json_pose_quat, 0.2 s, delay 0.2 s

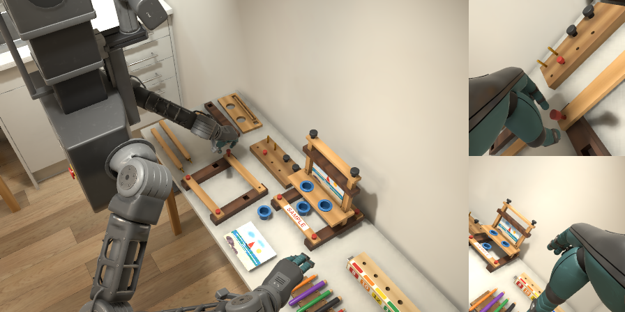R 236 -562 372, 39 14 -91, 86 30 41, 96, tips 15 -12 123, 21 106 124, 4 106 125, -13 107 122. L 463 126 94, -2 25 -97, -100 0 2, 22, tips 15 -21 124, 15 -73 126, 6 -43 74, -10 -40 66. Base. Camera -114 -946 1366, 34 59 -73, 85 -53 -3
{"right": {"position": [0.236, -0.562, 0.372], "rotation": [0.122, 0.564, 0.798, 0.172], "gripper": 0.096, "thumb": [0.015, -0.012, 0.123], "index": [0.021, 0.106, 0.124], "middle": [0.004, 0.106, 0.125], "ring": [-0.013, 0.107, 0.122]}, "left": {"position": [0.463, 0.126, 0.094], "rotation": [0.081, -0.699, 0.703, 0.097], "gripper": 0.022, "thumb": [0.015, -0.021, 0.124], "index": [0.015, -0.073, 0.126], "middle": [0.006, -0.043, 0.074], "ring": [-0.010, -0.040, 0.066]}, "base": [0.000, 0.000, 0.000]}

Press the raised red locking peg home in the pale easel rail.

{"left": {"position": [0.452, 0.127, 0.095], "rotation": [0.029, -0.706, 0.706, 0.035], "index": [0.015, -0.072, 0.126]}}
